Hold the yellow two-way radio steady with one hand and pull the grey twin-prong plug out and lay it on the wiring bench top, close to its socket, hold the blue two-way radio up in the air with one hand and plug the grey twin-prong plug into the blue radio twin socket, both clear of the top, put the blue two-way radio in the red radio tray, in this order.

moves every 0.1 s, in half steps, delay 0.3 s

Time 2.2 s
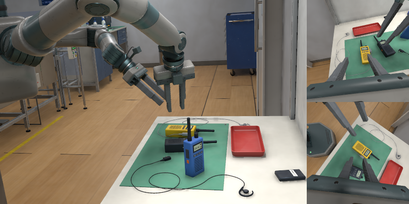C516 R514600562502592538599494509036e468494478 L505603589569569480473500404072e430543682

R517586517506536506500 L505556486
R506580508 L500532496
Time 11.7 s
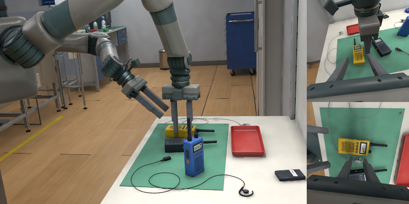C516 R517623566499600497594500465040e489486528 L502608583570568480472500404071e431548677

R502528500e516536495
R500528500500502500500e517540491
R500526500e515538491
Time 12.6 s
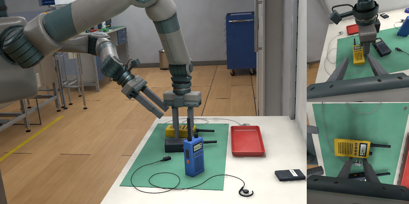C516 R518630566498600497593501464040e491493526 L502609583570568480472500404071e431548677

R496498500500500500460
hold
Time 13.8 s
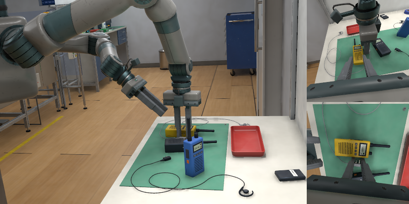C516 R518626566499600497593500463024e490491521 L502608583570567477472496404024e429550681

R475474517521564515500 L462478532430504502500
R477482519523566515500 L460476534426504502500
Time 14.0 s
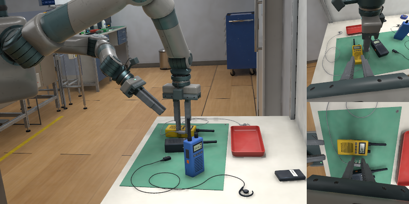C516 R517619566497600500590502456024e487489516 L500607585570565469471486405024e426555688

R475484519523568515500 L458472536424504502500e387622590
R475484519523568515500 L460472536426504502500e380630568
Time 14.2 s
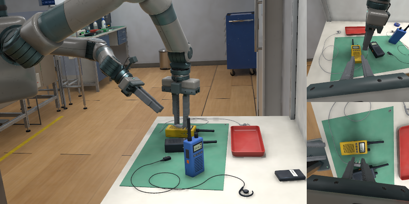C516 R516616567495600504584506446024e486489514 L498606586569561461471474408024e423558692

R477486519525570515500 L464474532434504502500e387626544
R479484519525570515500 L475478525444502501500e405608521
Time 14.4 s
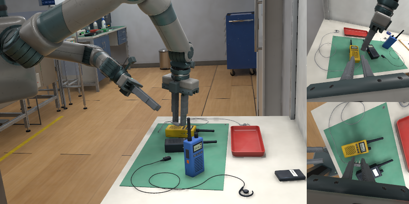C516 R514615569492599513569515430024e484490507 L495604589568551447470452417024e411571704

R479486519523570515500 L496488502458502500500e446578493
R481484519523570513500 L517498479472500500500
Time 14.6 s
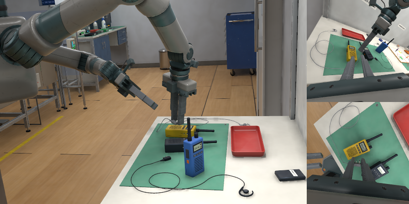C516 R512613570491597521554522419024e482490502 L492602592567540437470437429024e402581709

R481486519523568513500 L530506466484500499500
R483484517523568513500 L532508462
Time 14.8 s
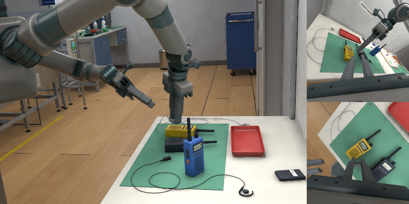C516 R511612572492595529537530412024e481491498 L490601594566530431470427439024e396588709

R481484517523568515500 L521508473
R481484517523570515500
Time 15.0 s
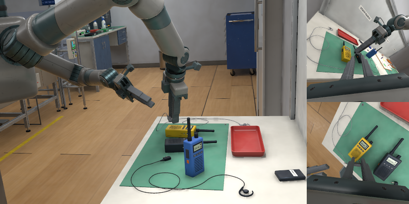C516 R509611573495593536518537409024e479490496 L491601592566525429470422445024e396591706

R481484517523570515500
R483484515523570515500 L498498500
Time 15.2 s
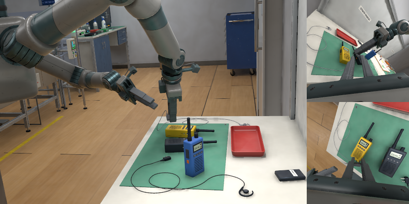C516 R508611575498590543500543410024e477488494 L494602589566524428470421446024e398592703

R485484513523568513500
R485484513523566513500
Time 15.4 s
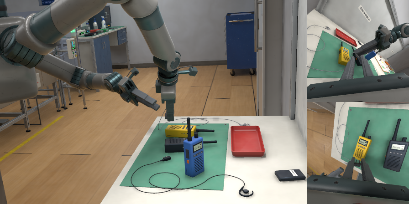C516 R507610576503587549481548415024e476486494 L495602588566523428470421446024e398593703

R487486511521562513500
R489486509517554511500
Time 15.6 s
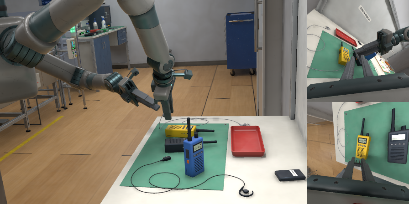C516 R506608577509584553463552423024e475483495 L495602588566523428470421446024e398593703

R492490506514542509500
R492492504510530507500
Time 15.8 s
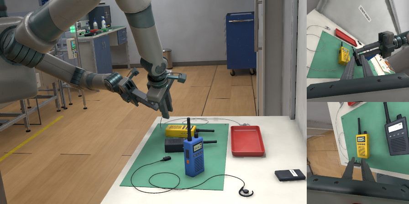C516 R505607578516581556448555435024e475482497 L495602588566523428470421446024e398593702

R494496502506518504500
hold
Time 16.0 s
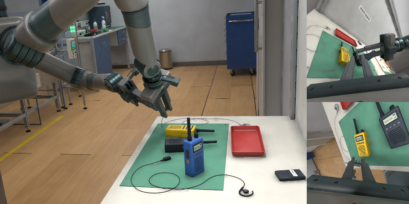C516 R504606579522579557438556446024e475480498 L495602588566523429470421446024e398593702

R498496500502504500500
hold
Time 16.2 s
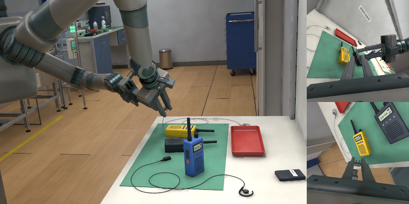C516 R504606579525578557432556453024e475480499 L495602588566523429470421446024e398593702

hold
hold
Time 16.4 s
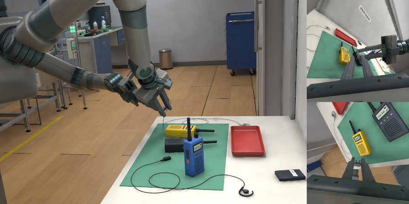C516 R504606579526578557431556455024e475480499 L495602588566524429470421446024e398593702

L507500488
R496498502 L515504479
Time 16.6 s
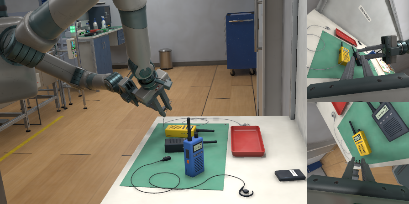C516 R504606579526578557431557455024e475480498 L495602588566523429470421446024e398593702

L522506471
L524506471
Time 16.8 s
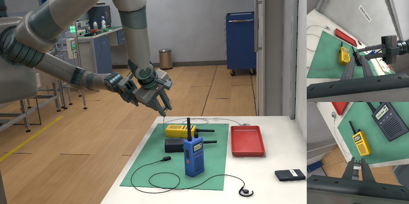C516 R504606579526578557431557455024e475480498 L495602588566524429470421446024e398593702

L521506473
L519504475
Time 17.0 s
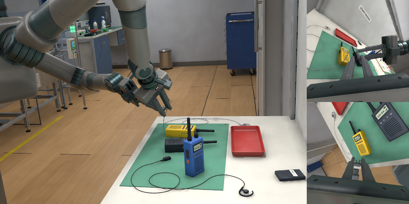C516 R504606579526578557431557455024e475480498 L497603586566523428470421446024e400593700

L513502483
hold
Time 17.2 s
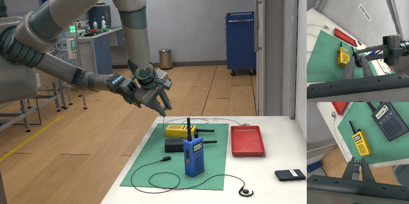C516 R504606579526578557431557455024e475480498 L499604584566524428470421446024e401593698

hold
hold
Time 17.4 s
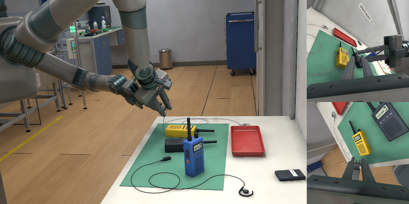C516 R504606579526578557431557455024e475480498 L501604582566523428470421446024e403593696

L498498500500500500476
hold
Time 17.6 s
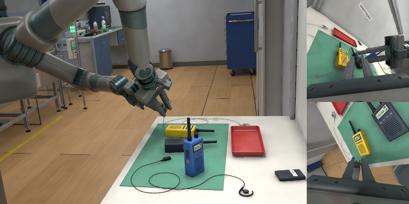C516 R504606579526578557431557455024e475480499 L501604581566523428470421446024e403593695

hold
hold
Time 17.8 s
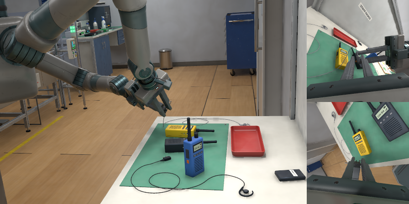C516 R504606579526578557431557455024e475480498 L501604581566523429470421446024e403593695

hold
hold
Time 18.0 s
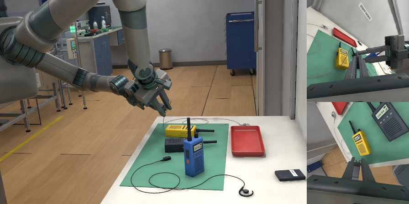C516 R504606579526578557431557455024e475481498 L501604581566524428470421446009e403593695

R498498500500500500516
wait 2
R496494498
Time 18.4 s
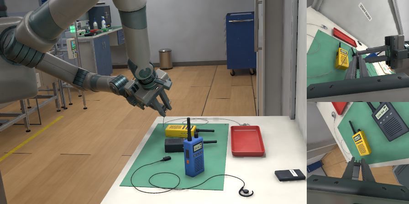C516 R504606579526578557431557455024e475480498 L501604581566523428470421446009e403593695

R491480489
R485464477498500498536
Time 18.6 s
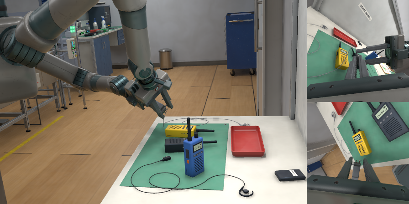C516 R504606579526578557431557455040e475481498 L501604581566524428470421446009e403593695

R482446461492502498500
R483436449484502497500
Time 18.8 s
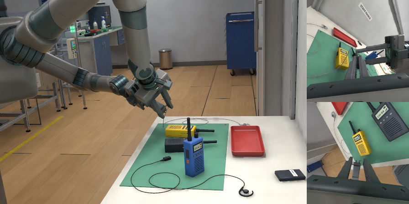C516 R504606579526578557431557455040e474480498 L501604581566524428470421446009e403593695

R491436445470504494500
R499444446458506492500e453372626
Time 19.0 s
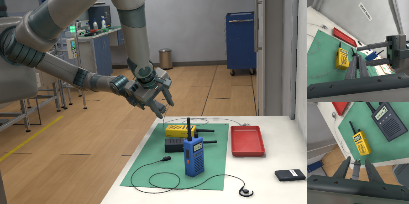C516 R503603577527578557431557455076e471477496 L502604581566524428470421446009e403593695

R506458456458506492500e465396626
R506472466466506494500e475432591
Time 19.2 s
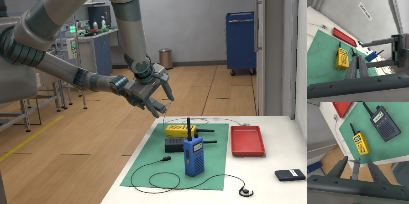C516 R502598573528580554431555453076e466468498 L501604581566524428470421446009e403593695

R506480472474504495500e483464547
R503484474480504495500e487480519
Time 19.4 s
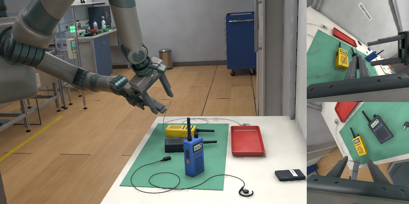C516 R502594569530585544432551448076e462458509 L501604581566524428470421446009e403593695

R503484478482504495500e490488505 L496498498
R501486480482504497500e490494497
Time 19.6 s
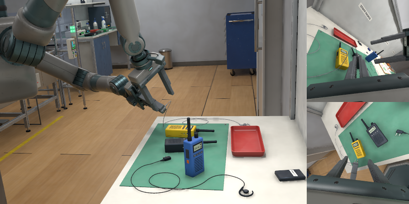C516 R503592566532588536432548445076e460455514 L501604581566523428470421446009e403593695

R499486480480502497500e492496496
R499486480480502497500e494496498
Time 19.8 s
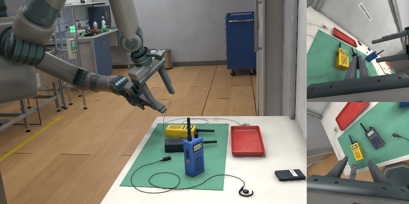C516 R503591564534589531432546443076e459453514 L502604581566524428470421446009e403593695

R500490464472504494500e498496504
R504496430456506492500e505500512
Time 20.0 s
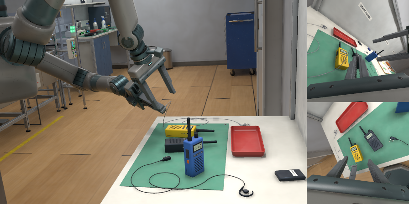C516 R504590563535590526432544442076e458453513 L501604581566524428470421446009e403593695

R508508394440508491500e522516509
R507522366431510488500e544542494
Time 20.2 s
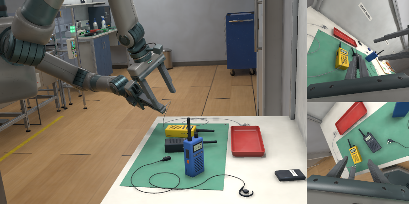C516 R504589561536591521432541440076e457452513 L501604581566524428470421446009e403593695

R506538352431510488500e568574472
R506550346435510488500e579602452
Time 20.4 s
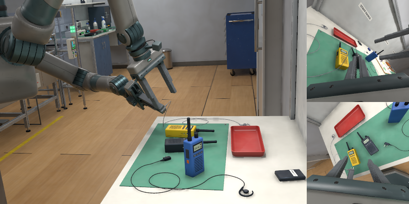C516 R505589556539591510432536437076e458453513 L501604581566524428470421446009e403593695

R506554352441510489500e581620442
R505552364447510489500e573626440
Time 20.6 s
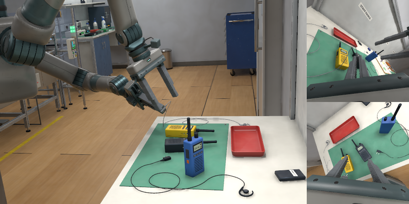C516 R506591545542590492431526432076e462457512 L501604581566524428470421446009e403593695

R504544384454508490500e563614455
R503534410462506492500e549586479 L496496502500500500500
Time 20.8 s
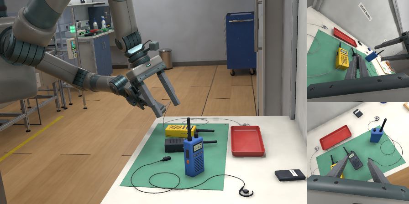C516 R506595533544587476430516430076e468465507 L501604581566524429470421446009e403593695

R501522438474504493500e536556498
R500512466e522530505
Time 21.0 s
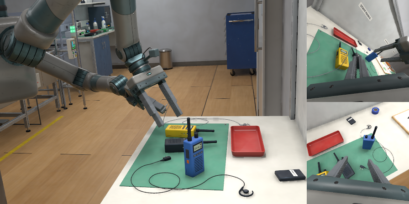C516 R507600523545581463428508431076e473475502 L501605581566524429470421446009e403593695

Re512514507
hold
